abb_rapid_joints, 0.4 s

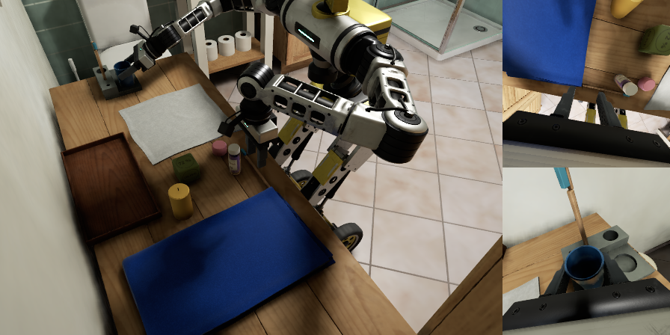R joints 36 72 -47 102 21 -44 -114, 563 -446 69, 84 -23 -50, -26 -96 0, 56. L joints 102 56 -90 112 -79 97 -123, 400 230 157, 0 0 -100, 0 -100 0, 40. Torso joints 294. Base. Camera 711 786 794, -32 -60 -73, -88 48 -1
T_ROB_R: MoveAbsJ [35.8,72.4,-47.2,102.2,20.8,-44.4,-113.5], vmax, fine, tool0;
T_ROB_R: g_MoveTo 56.5;
T_ROB_L: MoveAbsJ [102.2,56.1,-89.5,112.3,-79.5,97.3,-123.3], vmax, fine, tool0;
T_ROB_L: g_MoveTo 40.3;
Set_torso [294.1];
Set_base [0.0,0.0,0.0];

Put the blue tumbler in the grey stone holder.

T_ROB_R: MoveAbsJ [35.7,72.2,-47.3,102.1,20.6,-44.3,-113.4], vmax, fine, tool0;
T_ROB_R: g_MoveTo 72.5;
